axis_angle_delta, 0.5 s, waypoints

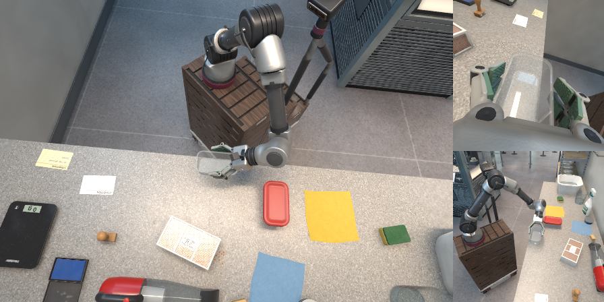R 629 326 104, 58 -58 -58, -71 -71 0, 90. Camera 855 558 971, -31 -26 -92, -75 65 7

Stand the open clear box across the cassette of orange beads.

position: 11.9 7.3 4.5; rotation: 0.01 -0.01 1.00 30.7; gripper: 8.7
